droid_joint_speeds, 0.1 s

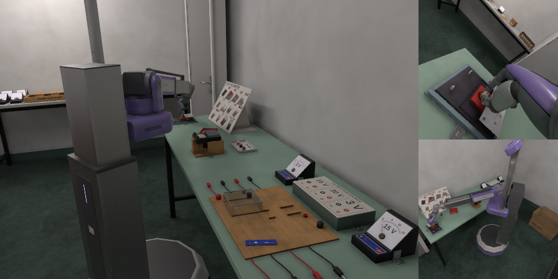R joints -32 79 274 28 -52 -50, 704 505 56, 0 0 -100, 35 94 0, 0, tips 16 39 121, 16 63 122, 6 35 83, -9 30 75, -17 31 66. Torso joints 696. Base. Camera -777 -1274 606, 67 68 -31, 71 -71 -4

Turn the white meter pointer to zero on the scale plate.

[0.00, -0.01, -0.005, -0.05, 0.03, 0.11, 0.99, 0.000, 0.000, 0.000, 0.000, 0.000, 0.000, 0.000, 0.000, 0.000, 0.000, 0.000, 0.000, 0.001, 0.008, -0.011, 0.000, 0.000, 0.000, 0.00]
